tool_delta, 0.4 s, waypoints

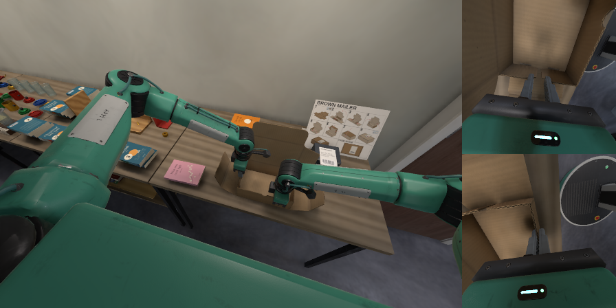R 187 659 298, -1 100 1, -28 1 -96, 3. L 47 634 422, 0 100 1, -30 1 -96, 23. Base. Camera 715, 0 77 64, 100 0 0

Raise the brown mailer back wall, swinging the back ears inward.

R502498481499500500529 L498498510499499500490 B501500500
